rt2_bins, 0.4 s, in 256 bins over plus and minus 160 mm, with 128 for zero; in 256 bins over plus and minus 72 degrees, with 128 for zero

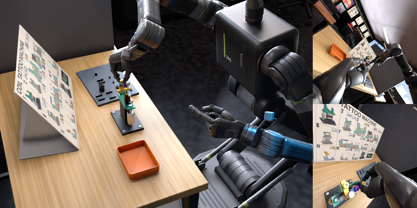R 543 -25 1017, 1 1 -100, 55 -84 0, 1, tips 14 35 124, 16 58 125, 7 44 66, -10 41 58, -21 40 53. L 335 200 996, 0 -99 14, -100 0 -1, 0, tips 33 -78 95, 29 -110 121, 6 -40 64, -10 -38 59, -22 -38 54. Base. Camera 916 1040 1798, -34 -71 -62, -90 43 0

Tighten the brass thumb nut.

0 128 127 127 128 127 127 255 128 128 128 128 128 128 128 128 126 127 128 127 128 129 127 128 128 128 128 128 128 255 128 128 128 128 128 128 128 128 128 128 128 128 128 128 128 128 128 128
